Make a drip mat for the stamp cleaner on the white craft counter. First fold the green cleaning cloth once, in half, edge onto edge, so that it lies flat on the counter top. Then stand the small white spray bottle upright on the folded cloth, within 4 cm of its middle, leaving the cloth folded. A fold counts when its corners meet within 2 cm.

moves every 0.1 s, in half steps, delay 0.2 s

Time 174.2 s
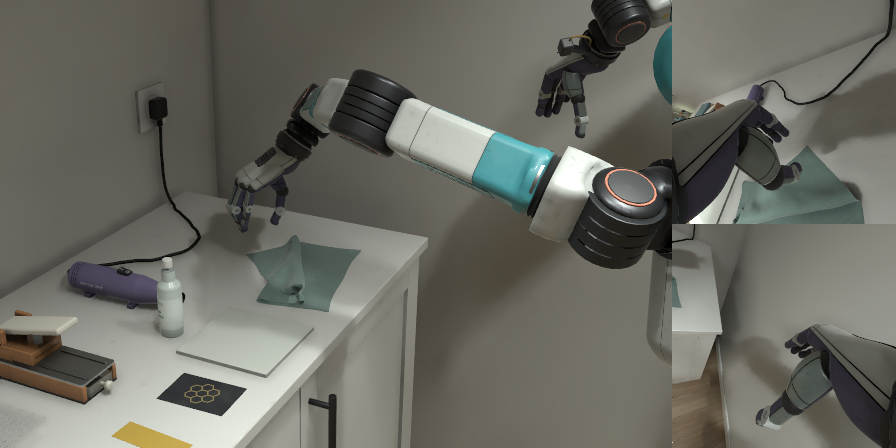C523 R595611620500600500467500594093t515490622i521603619m504605623r487605619l472601598e683539593 L467657620500600500596500527043t515482622i521423623m504423623r487422620l473421607e513588549

hold
L500500497
hold
L498508496
L500524497
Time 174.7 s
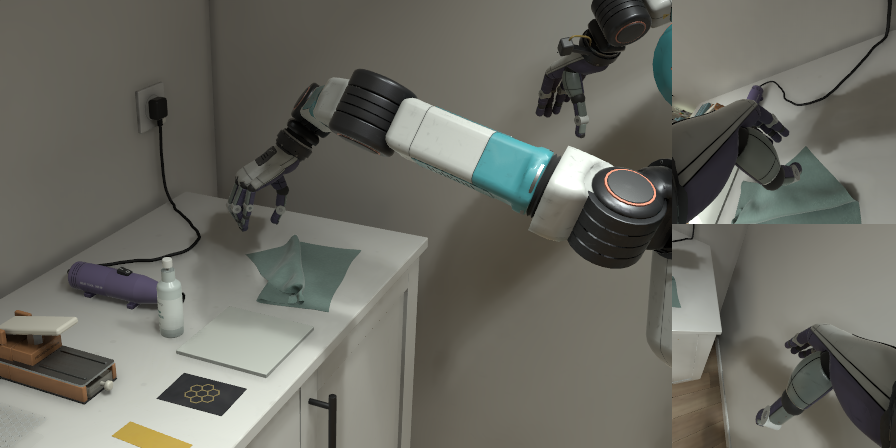C523 R595611620500600500467500594093t515490622i521603619m504605623r487605619l472601598e683539593 L467657621500600500596500527043t515482622i521423623m504423623r487422620l473421607e513588550

L503538500
L502542501
L502538501
L503534500
L503528500
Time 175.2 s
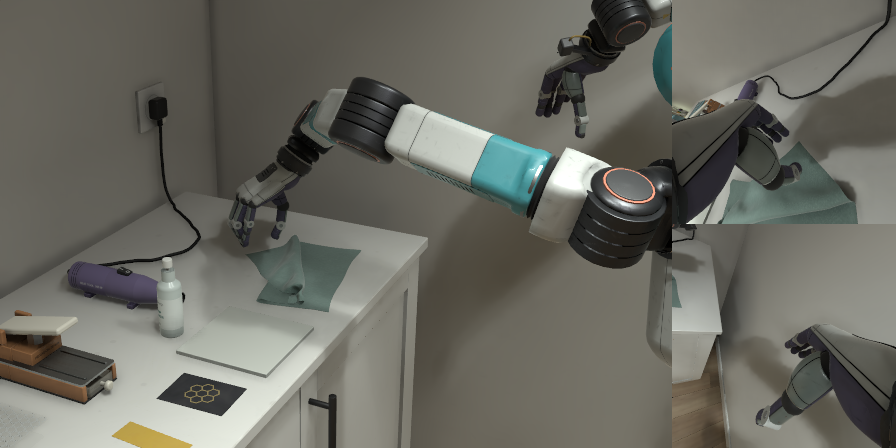C523 R595611620500600500466500594093t515490622i521603619m504605623r487605619l472601598e683539593 L467667621500600500596500527043t515482622i521423623m504423623r487422620l473421607e513592552

R501498498 L501522498
L500516500
R497500500 L498506499
hold
Lm501499499
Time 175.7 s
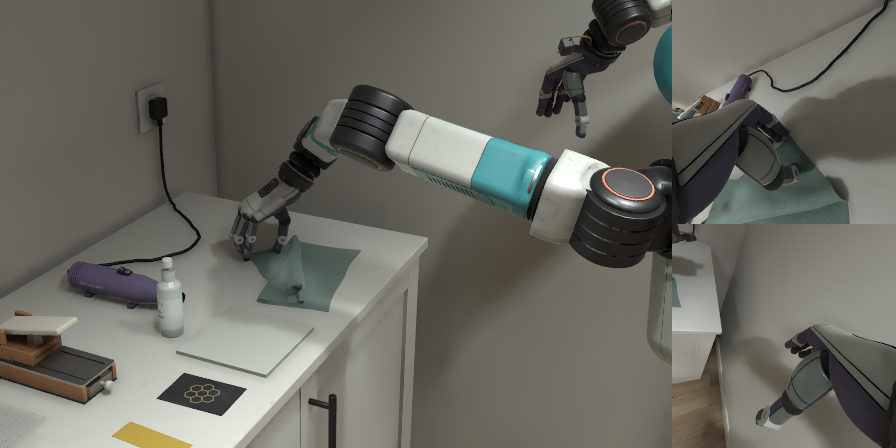C523 R595611620500600500467500594093t515490622i521603619m504605623r487605619l472601598e683539593 L467671621500600500596500527044t515482622i521423623m504423623r487422620l473421607e513595553

hold
Lt500496500i500510500m500505500r500504500l500503501
Lt500495500i500511499m500504500r500505500l500505501
Li500511499m500504500r500505500
Lt500495500i500509499m500505500r500505500l500505500
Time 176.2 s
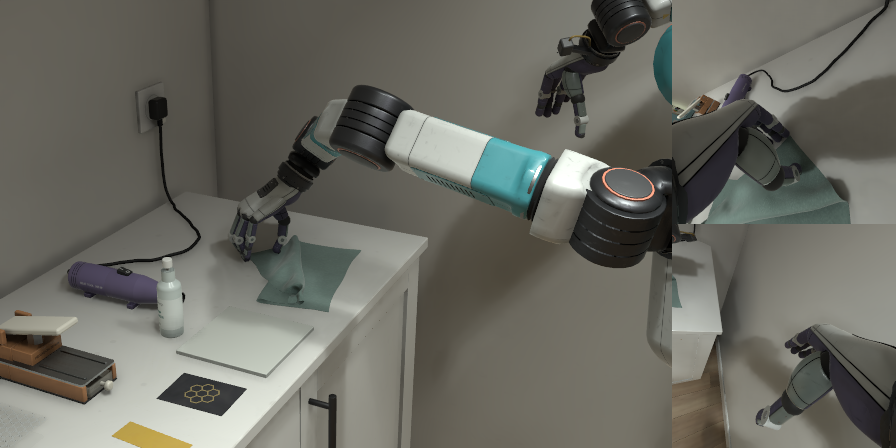C523 R595611619500600500466500594093t515490622i521603619m504605623r487605619l472601598e683539593 L467671621500600500596500527038t515481622i521430623m504426623r487425620l472423607e513595553

Li500504500r500505500l500505500
Lt500495500i500503500m500505500r500505500l500505500
Lt500495500i500504499m500505500r500505500l500506500
Lt500494500i500504499m500505500r500505500l500506500
Lt501494500m500505500r500505500l500505500
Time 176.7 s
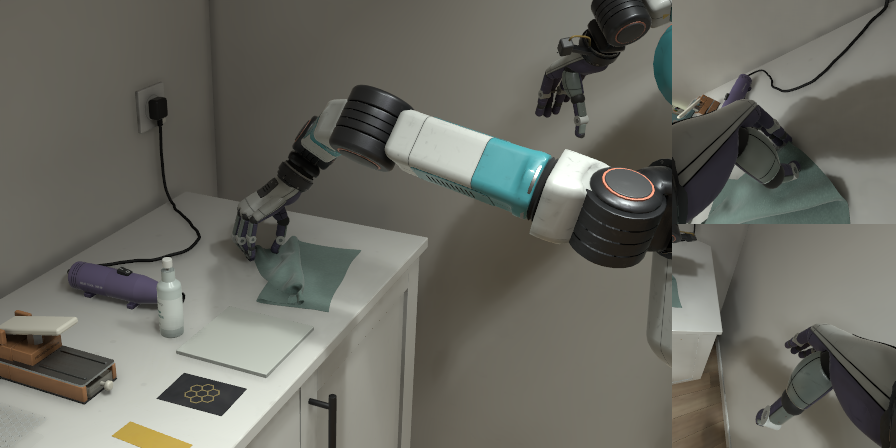C523 R595611620500600500466500594093t515490622i521603619m504605623r487605619l472601598e683539593 L467671621500600500596500527027t514478622i521439622m504433623r488433620l472431608e513594553

R501498498 L500504497t501493499i501500500m500505500r500506500l500505500
Lt500493500m500505500r500505500l500504500
R502500501 L502504501m500505500r500506500l500504500
Lt501494500i500499500m500505500r500506500l500504500
R500500500 Lt501493499m500505500r500506500l500504500
